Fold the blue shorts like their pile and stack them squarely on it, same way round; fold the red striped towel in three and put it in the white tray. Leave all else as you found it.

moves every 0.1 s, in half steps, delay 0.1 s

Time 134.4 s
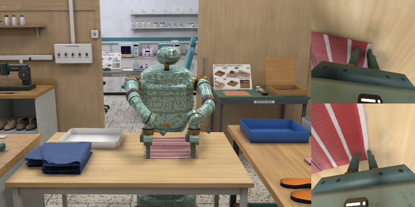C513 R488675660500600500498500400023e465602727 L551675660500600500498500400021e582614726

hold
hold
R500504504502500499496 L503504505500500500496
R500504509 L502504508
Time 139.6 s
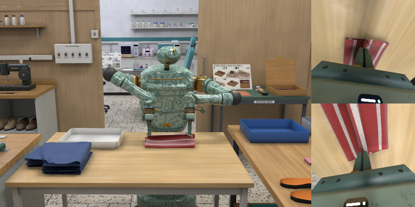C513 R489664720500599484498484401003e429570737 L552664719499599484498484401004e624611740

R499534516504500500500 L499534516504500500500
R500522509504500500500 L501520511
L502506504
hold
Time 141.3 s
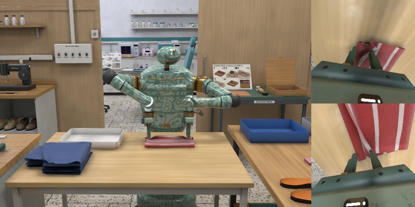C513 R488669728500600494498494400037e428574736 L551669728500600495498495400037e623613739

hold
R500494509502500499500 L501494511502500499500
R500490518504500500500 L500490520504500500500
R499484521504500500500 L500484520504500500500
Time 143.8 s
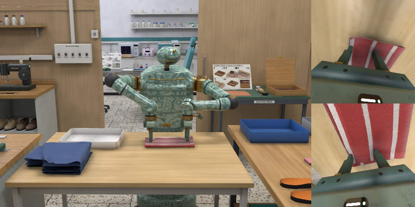C513 R491672723500600500498500400060e432578733 L549672722500600500498500400060e619616737

hold
hold
R500502500500500500496 L501504502500500500496
R500504500
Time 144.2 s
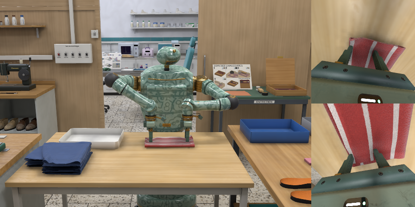C513 R491673723500600500498500400060e432578733 L549673722500600500498500400058e619616737

R500504500500500500496 L500502500498500501496
R498502501500500500496
R499502503500500500496 L501502502500500500496
R499504503500500500496
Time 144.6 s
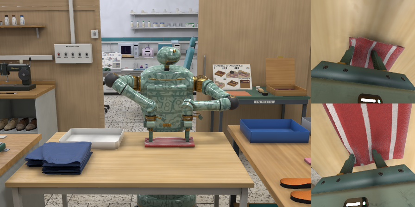C513 R491673723500600500498499400051e432578733 L549673722500600500498500400048e620616738

R499504503500500500496 L502502499500500500497
hold
hold
R500502500502500499496 L500502500500500500496
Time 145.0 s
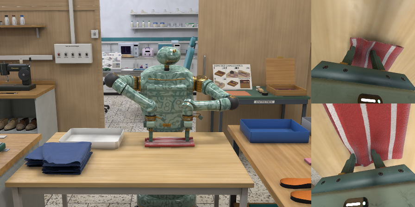C513 R491673723500600499498499400047e432578733 L549673722500600500498500400045e620616738

hold
R498504501500500500496 L501502502500500500496
hold
R499502503500500500496 L501502502500500500496
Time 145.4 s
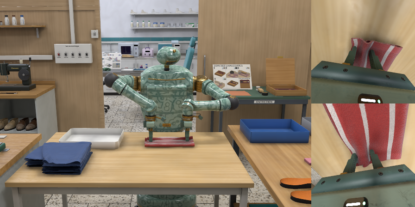C513 R491673723500600499498499400040e432578733 L549673722500600500498500400038e620616738

hold
R500504500501500502497
hold
hold
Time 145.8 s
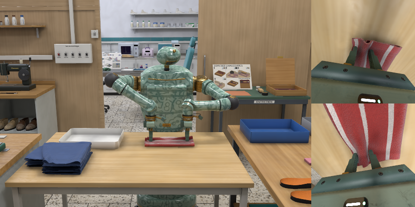C513 R491673723500600500498500400033e432578733 L549673722500600500498500400034e620616738

hold
R499502503500500500496 L500502500500500500496
hold
R498504501502500499496 L500502500500500500496
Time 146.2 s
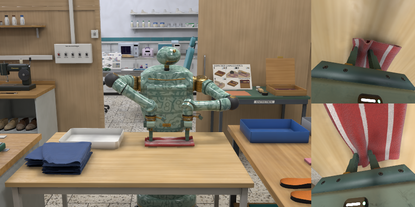C513 R491673723500600499498499400030e432578733 L549673722499600500498500400030e620616738

hold
R499502503500500500496 L501502502499500498496
hold
R501504502500500500497 L502502499502500499497
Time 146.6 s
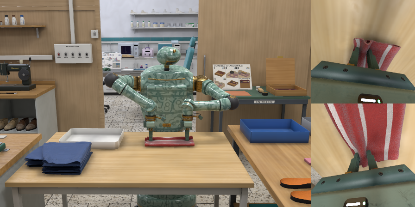C513 R491673723500600500498500400023e432578733 L549673722500600499498499400024e620616738

hold
L502502499500500500500
hold
hold
R500500500 L500500500
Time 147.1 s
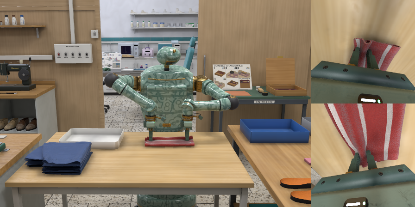C513 R491673723500600499498500400021e432578733 L549673722500600500498500400022e620616738

hold
hold
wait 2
R501504502500500500496 L501502502500500500496
R504506503
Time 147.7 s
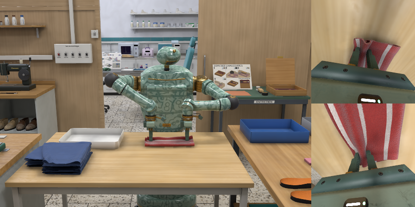C513 R491673723500600500498500400019e432578733 L549673722500600500498500400019e620616738

R504506503500500500496 L503502501500500500496
hold
R501504502502500499496 L502504499500500500496
hold
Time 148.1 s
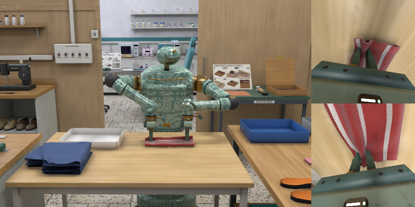C513 R491673723500600500498500400016e432578733 L549673722500600500498500400016e620616738

R499504503500500500496 L500502500499500498496
hold
R501504502500498500505 L503502501500502500496
hold
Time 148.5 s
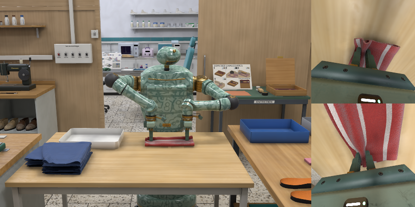C513 R491673723500600499498499400015e432578733 L549673722500600500498500400015e620616738

L502502499500500500505
R499502503 L500500500
R499486503498500501500 L500484500496500500500
R501468502496500500500 L502466499491500500500
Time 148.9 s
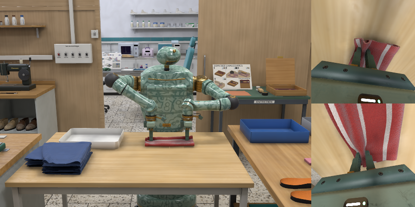C513 R491672723500600499498499400015e432578733 L549672722500600500498500400014e620616738

R500450500491500500500 L502450499488500499500
R499440498488500499500 L500442500486500498505
R500434496480500500500 L501434497479500499500
R499430494474500501500 L501430493473500499500
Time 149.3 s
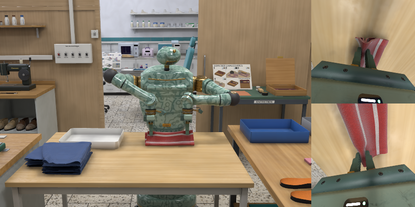C513 R491662722500600491498491400015e430572736 L549662721500600490498490401013e621609736

R499428489470500501500 L500428491470500501500
R500430487467500500500 L500430487467498500500
R500438487470500501500 L500438487469498499500
R498446487474500501500 L500446487473500499500
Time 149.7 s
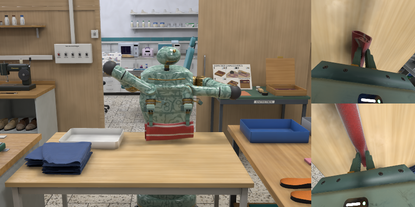C513 R491647720500595469498469405015e429560742 L549646719500595468499468405013e622599736

R498454487476500500500 L499456489478500500500
R499464489480500500505 L499464489480500500500e497486499
R500480496489500501500 L499478494
R502492499 L501492497496500500500
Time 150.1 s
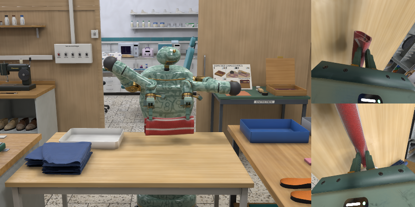C513 R491638717499589454498454411014e429553746 L549637716499588453499453412013e621593736

R500498500500500500505
hold
hold
hold
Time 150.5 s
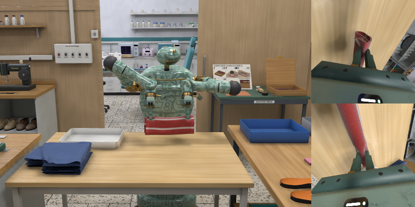C513 R491637717499589454498454411013e429553746 L549637716499588453499453412013e621592736

hold
hold
hold
Re505494502
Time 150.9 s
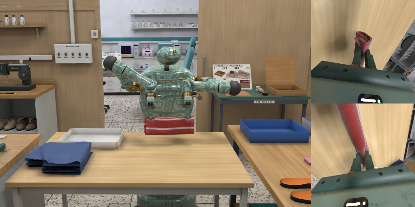C513 R491637717499589454498454411013e429553746 L549637716499588453499453412013e621592736

R500500500
hold
hold
R499500503
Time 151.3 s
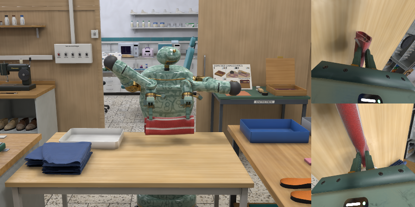C513 R491638717499589454498454411013e430552746 L549637716499588453499453412013e621593736

hold
hold
hold
hold
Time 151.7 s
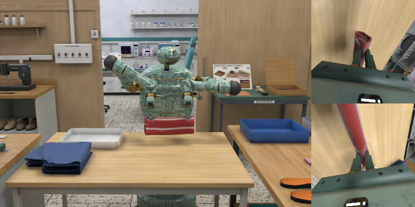C513 R491638717499589454498454411013e430552746 L549637716499588453499453412013e621592736

hold
hold
hold
hold
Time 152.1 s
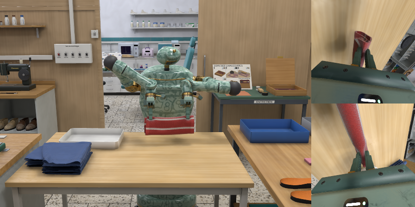C513 R491638717499589454498454411013e430552746 L549637716499588453499453412013e621592736

hold
hold
hold
hold
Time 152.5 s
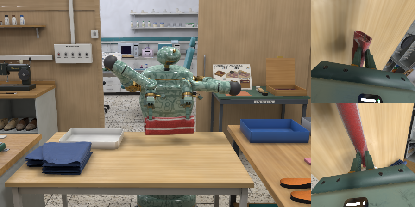C513 R491638717499589454498454411013e430552746 L549637716499588453499453412013e621592736

hold
hold
hold
hold
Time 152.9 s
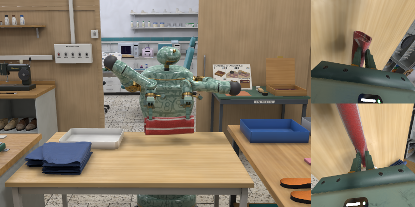C513 R491638717499589454498454411013e430552746 L549637716499588453499453412013e621592736

hold
hold
hold
hold
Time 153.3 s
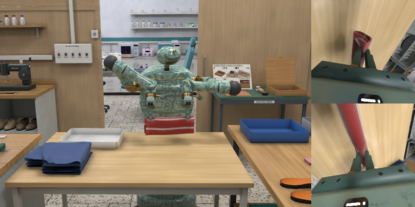C513 R491638717499589454498454411013e430552746 L549637716499588453499453412013e621592736

hold
hold
B500499500
B500494500
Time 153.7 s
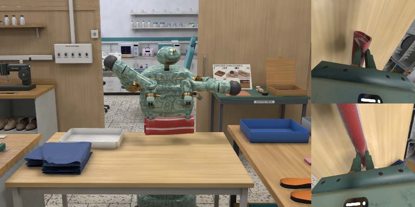C513 R491638717499589454498454411013e429552746 L549637716499588453499453412013e621592736

B500487500
B500479499
B499472499
B499466499
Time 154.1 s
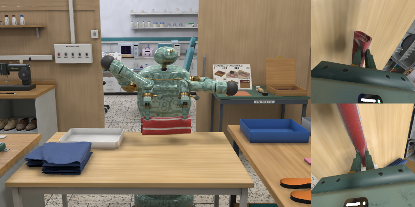C513 R483638717499589454498454411013e421552747 L540637716499588453499453412013e613593736

B500460500
B500454499
R497500499 B499448499
B499444499
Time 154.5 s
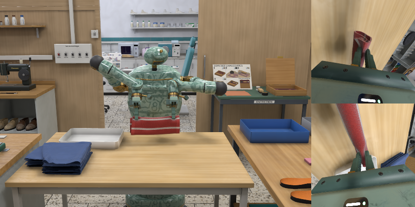C513 R463638718499589454498454411013e402552748 L521637717499588453498453412013e593593736

B499441499
B499439499
B499436499
B499435498
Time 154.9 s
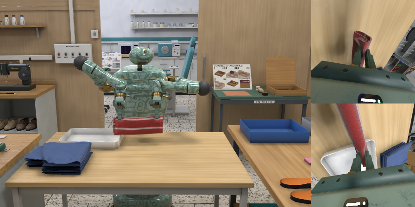C513 R440638719499589454497454411013e382552749 L498637718499588453498453412013e574592737

B499435498
B499436499
B499437499
B499439499
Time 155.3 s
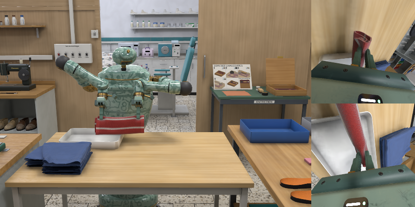C513 R411638721499589454497454411013e354552751 L469637719499588453498453412013e545592738

B500442499
B500446499
B499451499
B499457499
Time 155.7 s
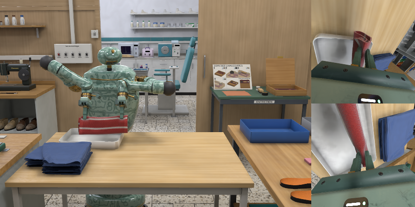C513 R384638722499589454497454411013e323552752 L442637720499588453497453412013e515592739

B499463499
B500469499
B500475499
B500483500
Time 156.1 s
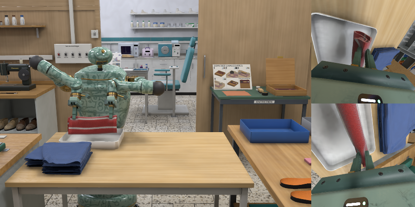C513 R371638723499589454496454411013e312552753 L429637721499588453497453412013e503592739

B500490500
hold
hold
hold
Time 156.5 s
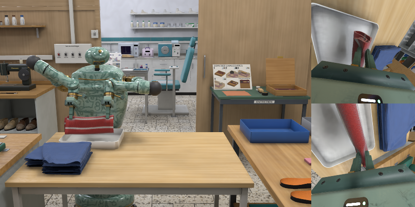C513 R367638723498589454496454411013e307552753 L425637721499588453497453412013e498592739

hold
hold
hold
hold
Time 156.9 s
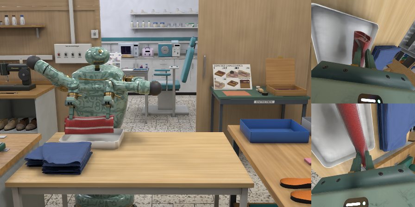C513 R368638723498589454496454411013e307552753 L425637721499588453497453412013e498592739

hold
hold
hold
hold
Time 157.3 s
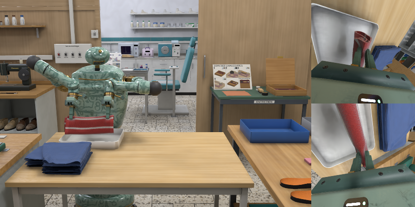C513 R368638723498589454496454411013e307552753 L425637721499588453497453412013e498592739

hold
hold
hold
hold
